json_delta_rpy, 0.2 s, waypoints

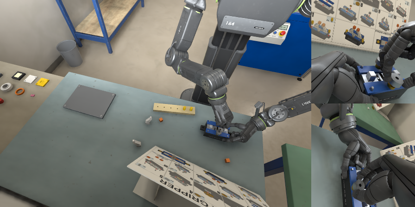R 487 -3 68, 0 0 -100, 63 78 0, 16, tips 14 25 105, 20 54 106, 6 54 105, -8 35 51, -18 34 46. L 511 34 29, -1 -85 -53, -100 1 0, 35, tips 13 -7 105, 12 -72 105, 5 -37 53, -8 -36 47, -19 -35 43. Base. Camera 855 -163 677, -52 -17 -84, -30 95 -1

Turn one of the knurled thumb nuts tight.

{"right": {"position": {"x": -0.1, "y": -0.5, "z": -1.0}, "rotation": {"roll": -0.3, "pitch": -0.1, "yaw": 0.1}, "grip": 0.01, "thumb": {"thumb_x": 0.0, "thumb_y": 7.6, "thumb_z": -2.0}, "index": {"index_x": -1.0, "index_y": -5.2, "index_z": -1.0}, "middle": {"middle_x": -0.8, "middle_y": -3.1, "middle_z": -0.6}, "ring": {"ring_x": 0.0, "ring_y": 0.0, "ring_z": -1.0}, "little": {"little_x": 0.2, "little_y": 0.8, "little_z": -0.6}}, "left": {"position": {"x": 0.3, "y": -0.2, "z": 0.4}, "rotation": {"roll": 0.2, "pitch": 0.0, "yaw": 0.3}, "grip": 0.25, "thumb": {"thumb_x": 2.0, "thumb_y": -21.0, "thumb_z": -3.0}, "index": {"index_x": 2.0, "index_y": 19.0, "index_z": -2.0}, "middle": {"middle_x": 0.0, "middle_y": 0.0, "middle_z": -0.1}, "ring": {"ring_x": -0.6, "ring_y": 0.5, "ring_z": 0.0}, "little": {"little_x": 0.9, "little_y": 0.0, "little_z": 0.4}}, "base": {"forward": -0.2, "left": 0.0, "turn_left": 0.0}}
